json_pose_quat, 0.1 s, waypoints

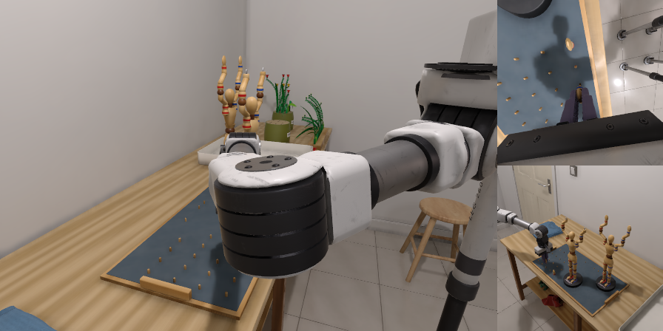R 598 -39 85, 0 -2 -100, -100 0 0, 9. Base. Camera 395 523 486, 30 -89 -34, -94 -33 1
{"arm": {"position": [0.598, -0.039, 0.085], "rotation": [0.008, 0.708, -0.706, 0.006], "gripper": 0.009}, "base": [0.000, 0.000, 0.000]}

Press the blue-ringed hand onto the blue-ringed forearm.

{"arm": {"position": [0.587, -0.079, 0.167], "rotation": [0.009, 0.705, -0.709, 0.005], "gripper": 0.000}}
